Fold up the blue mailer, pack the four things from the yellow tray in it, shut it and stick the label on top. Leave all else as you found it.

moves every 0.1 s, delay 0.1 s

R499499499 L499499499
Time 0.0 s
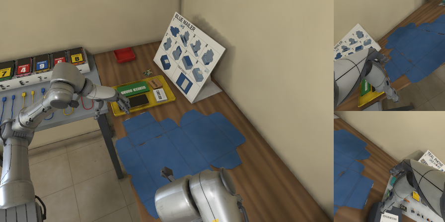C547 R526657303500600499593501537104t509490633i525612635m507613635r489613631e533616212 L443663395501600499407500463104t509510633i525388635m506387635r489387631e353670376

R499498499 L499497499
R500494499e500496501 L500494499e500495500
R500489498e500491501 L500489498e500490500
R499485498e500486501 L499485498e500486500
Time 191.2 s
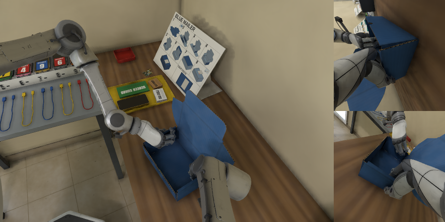C547 R524688336502600501450500587010t517538633i525564635m507564635r489564632e510597244 L498684385565551556439491579007t516466635i523443635m506445634r489456624e408602431

Rr500501500 Lt506458480
R500502501 Lt506458480
Lt506458480
Rr500499499 Lt506458480
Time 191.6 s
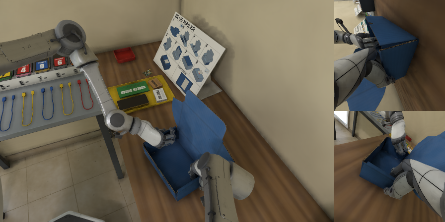C547 R524689336501600500451501587014t516535634i525565635m507566635r489567632e510598245 L498684385565551556439491579007t516466635i523443635m506445634r489456624e408602431

Lt506458480
L498516504t506458480
Rm499499500 L498514504t506458480
L498511505t506458480
L498508505t506458480
Rm500499500r500499500 L498507504t506458481
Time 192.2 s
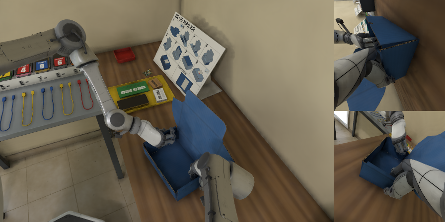C547 R524689336501600500451501587014t516535634i525565635m506566635r489566631e510598245 L498684385565552556439491579007t516466635i523442635m506444634r489456624e408602432

Lt505459481
Rr500498500 Lt505459481
Lt505460481
Lt505460481
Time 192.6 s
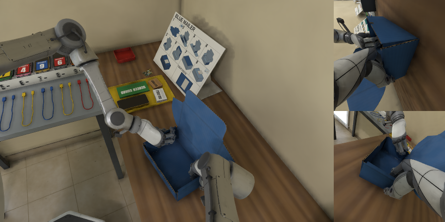C547 R524689336501600500451501587014t516535634i525565635m507565635r489566631e510597244 L498684386565553555439492579007t516464635i523441635m507443634r489455625e407601432

Lt505460481
Lt505460481
Rm501499499 Lt505460481
Lt505460481
Li501507497m499511493
Rm500498500 Li500508497m499513492
hold
Li499509496
hold
Rr501498500 Li500508497
hold
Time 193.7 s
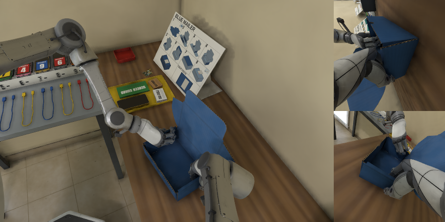C547 R524689336501600500451501587013t516535634i525565635m507565635r489565632e510597245 L498684386565552556439491579007t516463634i525438635m507441634r489454626e407601432

Rm500500499
Rr500499500
hold
Rm499500500
Rr499499499
hold
L498506502
L498500502
Rm501500500 L497497501
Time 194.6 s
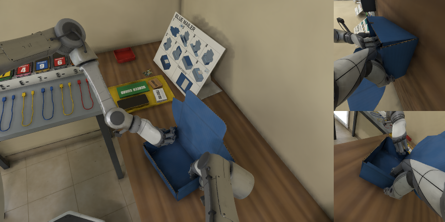C547 R524689336501600500451501587014t516535634i525565635m506565635r488566631e510598244 L498684386564553555439491579007t516462634i525438636m507440635r489454627e407601432

L498497501
L498498500r500495503
Lt507468484m498518491
Lr500497502
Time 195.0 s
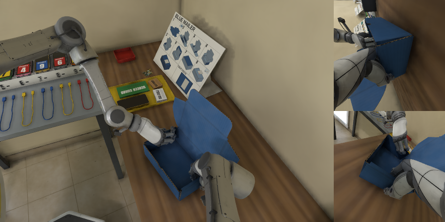C547 R524689336501600500451501587014t516535634i525565635m507565635r488566631e510597244 L497683386564554555439491579004t517458633i526438636m507439635r489451628e407600433

Li499509497
Lm499518490
Rr501499500
Lr500493504
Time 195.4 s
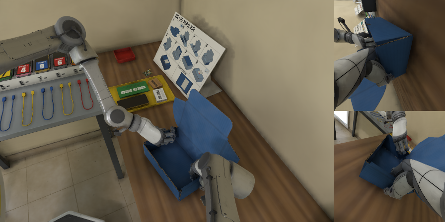C547 R524689336501600500451501587014t516535634i525565635m507565635r488566631e510597244 L497683386564554555439491579004t517458633i526438636m504439635r489451629e407599432

Lr500490503
Li499508497r501491502
Lr501492501
Lr501490502
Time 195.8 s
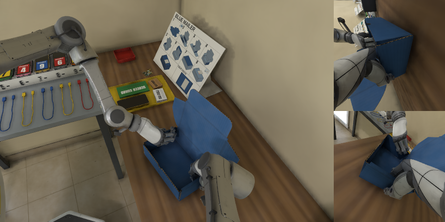C547 R524689336501600500451501587014t516535634i525565635m507566635r489566632e510597244 L497683386564554555439491579004t517458633i527437636m503439635r489450627e407599432

Lt506469484r501488504
Lt506469484r501485506
Rr499498499 Lt506469485
hold
hold
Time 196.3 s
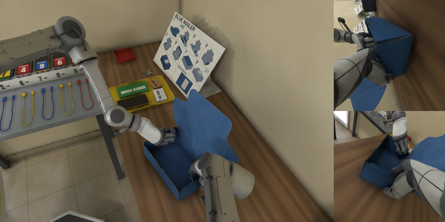C547 R524689336501600500451501587014t516535634i525565635m507566635r489566631e510597244 L497683386564554555439491579004t517457633i527437636m503439635r489448627e407599433

Rt500501500 L499506500500501500500
L500512501500502500500
L499518501r499485506
L500522501
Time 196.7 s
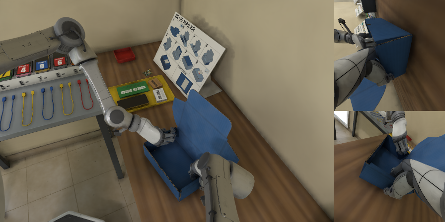C547 R524689336501600500451501587014t516535634i525565635m507566635r488566631e510597244 L497683386566552554441491580004t517458633i527437636m503439635r489449627e406602433

Rt500502500 L501522503i499508497r499486506
Rr501498500
Lr501486506
Lr502486506
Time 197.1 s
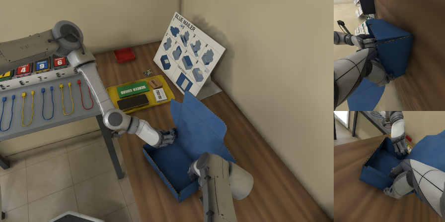C547 R523689336501600500451501587014t516535635i525565635m507566635r489566631e510598245 L497684385567551555441492580004t517459634i527438635m502440634r488450625e406604432

Rt500503499 Li499507497
hold
hold
hold
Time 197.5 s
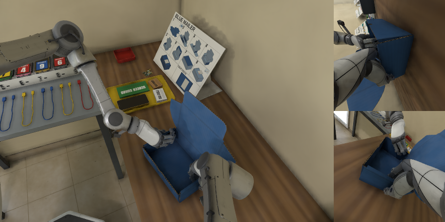C547 R524689336501600500451501587014t516535634i525565635m507566635r489566632e510598245 L497684385566551555441492580004t517459634i528438635m502440634r489449624e406604432

Lt502489497i495511496m503512493r500509493
Rr499498499 Lt505476491i495514494m503514492r500512491
hold
Rt500502500 Lt505473490i497511495
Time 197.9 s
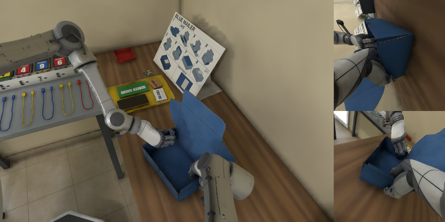C547 R524689336501600500451500587012t516537634i525565635m507566635r488565631e510598245 L498685385566552555441491580004t516464635i525443633m506445630r489457617e407603432

Rt500500501 Lt505472490m500510494
Rt500499500 Lt505474491m500511493r501506496
Rt500499500r500499500 L498515503498500502500r501507495
hold
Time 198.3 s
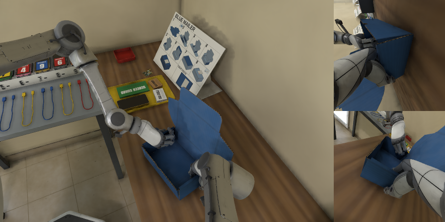C547 R524689336501600500451501587013t516536634i525565635m507565635r488565631e510598245 L498686386565553555441490580004t516465636i523444632m503447629r489460614e407603432

Rr501500500 Lt505474491r501505496
Lt505474492m503510493r501506495
Rm499500500 Lt505475492r501507494
Lm503511492r501504495
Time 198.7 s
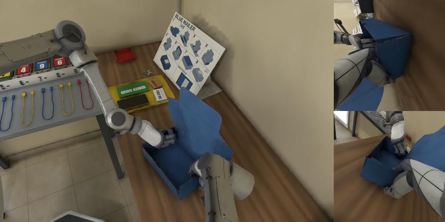C547 R524689336501600500451501587013t516536634i525565635m507565635r489566631e510598245 L498686386565553555441490580004t516466636i523445632m504448628r490465610e407603432

Rm499499501 Lt504481495i499506498m502508495
L497508503t501494498i500502499m500503498r500500501
L498504503t500501500i500499500m500500501r499497503
Rm501500500 L498500502m500499500r499497504
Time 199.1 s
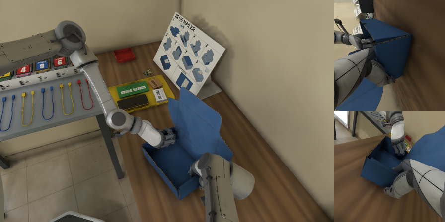C547 R524689336501600500451501587013t516536634i525565635m506565636r489566631e510598244 L498687386564554554441490580006t516467636i523443632m503447628r490467607e407603432

L499496502i500499500m500499500r499496503
R498502500m501500499r499498499 L500494501t500501500m500499500r500497503
R498505500m500500499 L500492499t500503499i501495501m500494502r499488510
R498507500 Lt499505498i501488502m501486504r499484512
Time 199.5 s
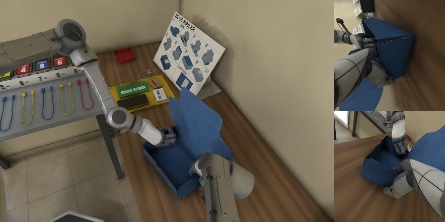C547 R524691336501600500451501587013t516536634i525565635m507565635r488566631e510598245 L498685386564554554441491580010t515468636i523441633m503444630r489461612e406602433

R498507501 L499497499t499506498i502480502m503479505r499475513
R498507501 Lt499507499i501483502m503481504r500472512
R499507501
Rr501499500 Li500498500m501496501r500485505
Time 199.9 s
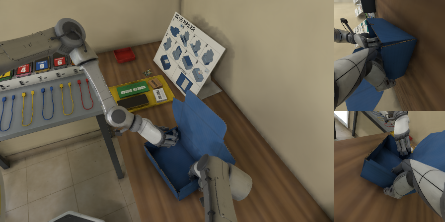C547 R524694337501600500451501587014t516535635i525565635m507565635r488565631e510601246 L498684386564554554441491580039t514476634i525421635m506421635r489430629e406601433

R499502500500500500500 Li500501500m501501500r500492502
Li500502500
Rt500502499 Lm500501500
Rt500503499
Ri500501501
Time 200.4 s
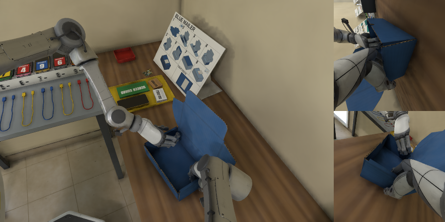C547 R524694337500600500451500587014t516535634i525564635m507565635r489565631e510601246 L498684386564554554441491580039t514477634i525422635m506422635r489422631e406601433

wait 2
Rt501504500 L499499500
L498498500
Rt501504499r499500500
hold
Ri499502501
Rt501504499
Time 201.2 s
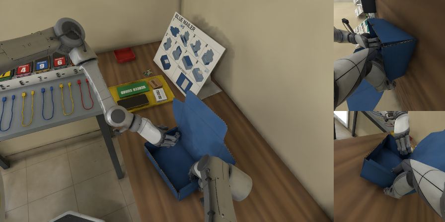C547 R524694337500600500451500587014t516535634i525564635m507565635r488566631e510601246 L498684386564554554441491580039t514477634i525422635m506422635r489422631e406601433

R499501500t500502499i500497500m500497500 L499491498t499504500i500496500m500496500r500496500
R499500499t500501500i500494500m500496501 L497477496t499507500i500492500m500493500r500492500e504481500
R499499499m500498500r501500500 L496466491499498500500t498509500i500490500m500490500r500490500
R500499497i500493500m500501500 L496462484496495501500m500493500
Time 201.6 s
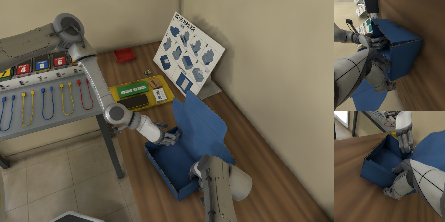C547 R524693337500600500451500587012t516534635i525561636m507563636r488566631e510601245 L497676384564555554440491580052t513483634i525415635m506415635r488415631e407594433

Rt501506499i500496499m500498499 L497469478492492503500
R500499498t501514496i499493497m500495499r500499500 L497481474489489504500e517489489
Rt502522492i498490494m499492497r500498499 L498491472487486504500e520498486
Rt502522491i497488494r500497499 L499494472486486504500e519504486
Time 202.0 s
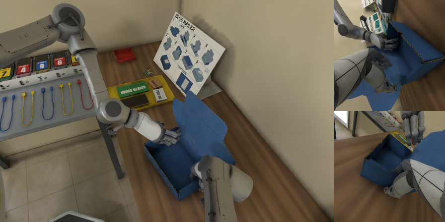C547 R524693336500600500451500587005t517539634i525559635m507561635r489565631e510600245 L496667374553566554429499570059t513486634i525412635m506411635r488411631e413588430

R498499500t502521492i497487494m500493497 L498495472486486504500e518506486
Rt501520493 L498493472487486504500
Rt501520493m500493497 L498493472487486504500
Rt501520492 L499494472486486504500
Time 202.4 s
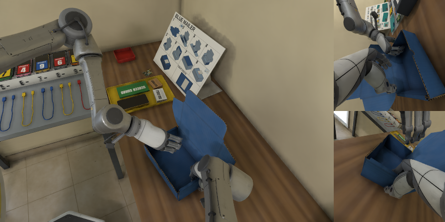C547 R524693336500600500451501587004t517539634i524559635m507561635r489563630e510601245 L495665362537579549416507553059t513486634i525412635m506411635r488411631e420590424

Rt501520492r500499500 L500496473486486504500
Rt501520492 L502497473487486504500e515508485
Rt501520492 L504499473487486504500e515509484
Rt501520493r500498500 L507500474486486504500e515512482
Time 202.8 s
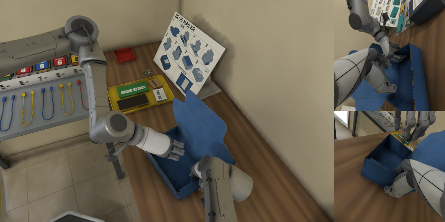C547 R524693336500600500451501587004t517539634i524559635m507561635r489563631e510601245 L496665350522590537406510533059t513486634i525412635m506411635r488411631e426594417

Rt500519493i498487495 L507501475486486504500e513514483
Rt500520492 L507500475487487503500e512515483
Rt500520492r500498499 L507500475487487503500e511515483
Rt500520492 L508501476486486504500e510515483
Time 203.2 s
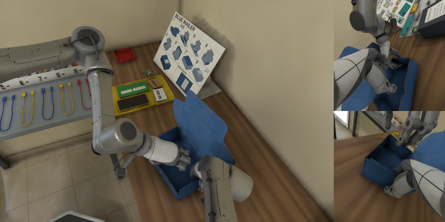C547 R524693336500600500451501587004t517539634i524559635m507561635r489562631e510601245 L499665338510597522401508511059t513486634i525412635m506411635r488411631e432600410

Rt500520492r500498499 L508502476486486504500e510515482
Rt500520493 L507502476486486503500e509516482
Rt500520493 L506505479488488503500
Rt499520492 L504510484491491502500
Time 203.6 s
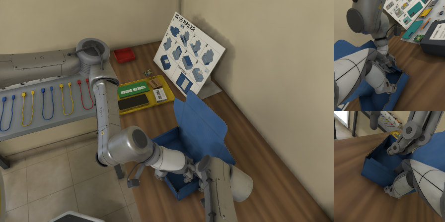C547 R524693336500600500451500587004t517539634i524559635m507560635r489562631e510600245 L503667327502600504401502490059t513486634i525412635m506411635r488411631e435606403

Rt499520492 L502511490494494501500
Rt499520492i499487495 L500506495
Rt499520492
Rt499520492
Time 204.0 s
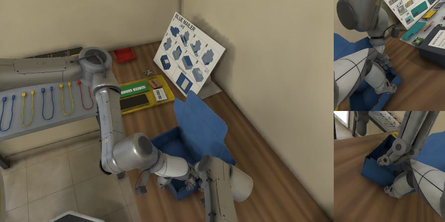C547 R524693336500600500451500587004t517539634i525559635m507560635r489562631e510600245 L504670324500600498401500484059t513486634i525412635m506411635r488411631e436610400

Rt499520492i497488495
Rt499520492
Rt499520492
Rt499520492
Rt499520493 L498499501
R497497501t498519493
Rt498520493 L498499501
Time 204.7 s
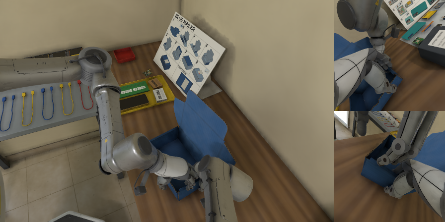C547 R524693336500600500451500587004t517539634i525559635m507560635r489562630e510600245 L503670324501600498401500484059t513486634i525412635m506411635r488411631e436610400

Rt498520492
Rt498520492
Rt498520492r500498499
Rt498519493
Rt498519493 L497502502500502500500
Rt498519493 L495507503500503500500
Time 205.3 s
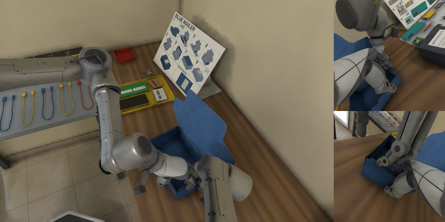C547 R524693336500600500451500587004t517539634i525559635m507560635r489562630e510600245 L503671324500600498401500485059t513486634i525412635m506411635r488411631e435610401

Rt498519493 L495509503
Rt497519493 L498508502
Rt497519493 L499508501
Rt497519493 L499510500
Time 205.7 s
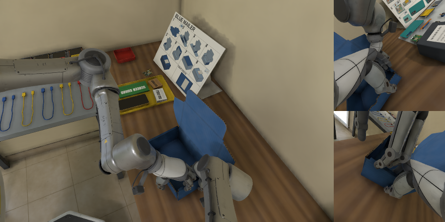C547 R524693336500600500451501587004t517539634i525559635m507560635r489562630e510600245 L502674325501600498401500487058t513486634i525412635m506412634r488411631e434613402

Rt497519493 L498512501
Rt497519493 L497514501
Rt497519493 L497514501m500498503
Rt497519493 Lm500498504
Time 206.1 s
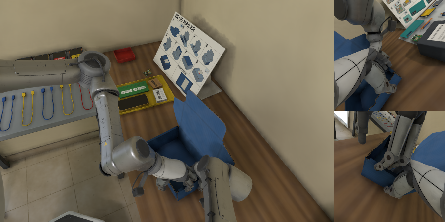C547 R524693336501600500451501587005t517539634i525559635m507560635r489562630e510601245 L503676325503600499401503487058t513486634i525412635m506414632r488411631e433615401

Rt497519493
Rt497519493m499493497 L496511500m501497505
Rt497519493i498489496 Lm501497506
Rt496519493 Lm501496506
Rt496519492m500493496 Lm500495507
